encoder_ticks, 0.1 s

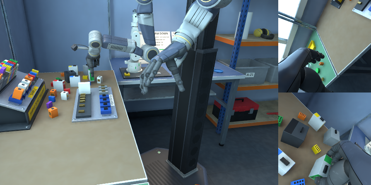R joints 32 -4 -18 106 -39 -98 80, 314 -382 857, 0 0 -100, -20 -98 0, 30, tips 15 15 124, 13 77 125, 6 44 66, -10 40 59, -21 40 53. L joints -81 30 116 142 0 -93 -77, 341 280 1003, 15 36 -92, -92 38 0, 96, tips 15 12 123, 21 -106 124, 4 -106 125, -13 -107 122, -28 -104 102. Torso joints 658. Base. Camera 727 716 1244, -52 -75 -40, -83 56 3
2415,2001,1845,3257,1607,931,2960,30,15,15,124,13,77,125,6,44,66,-10,40,59,-21,40,53,1130,2392,3366,3659,2051,990,1168,96,15,12,123,21,-106,124,4,-106,125,-13,-107,122,-28,-104,102,658,0,0,2048

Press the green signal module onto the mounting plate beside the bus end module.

2413,2006,1844,3275,1609,915,2944,16,18,52,113,19,41,114,6,44,64,-10,41,58,-21,40,52,1130,2392,3367,3659,2052,991,1167,96,15,12,123,21,-106,124,4,-106,125,-13,-107,122,-28,-104,102,658,0,0,2048
